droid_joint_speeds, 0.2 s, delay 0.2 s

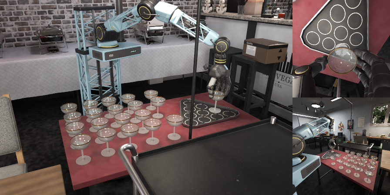R joints 3 64 30 61 -31 62 -62, 911 175 159, 0 -1 -100, 1 100 -1, 79, tips 0 -49 176, 30 44 178, 0 54 178, -30 46 178. Torso joints 550. Base. Camera 1633 -997 689, -70 61 -39, 66 75 -1

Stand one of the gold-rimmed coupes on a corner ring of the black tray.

[-0.32, 0.34, -0.02, -0.77, 0.03, 0.34, -0.06, 0.58, 0.000, 0.000, 0.000, 0.000, 0.000, 0.000, 0.000, 0.000, 0.000, 0.000, 0.000, 0.000, 0.000, 0.000, 0.000, 0.00]
